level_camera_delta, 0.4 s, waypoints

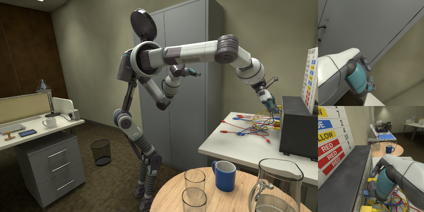R 700 321 911, 41 81 -42, -71 0 -70, 0, tips 21 44 133, 27 73 136, 9 55 79. L 349 91 1362, 94 33 -2, -2 0 -100, 7, tips 24 -39 133, 27 -78 135, 9 -54 93. Base. Camera 1251, -2 24 97, 100 7 0

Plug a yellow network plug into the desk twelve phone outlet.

R503503497500500500504t501497500i500503500m500500500 L501501499500500500499t500500500i500500500m500500500 B500500500
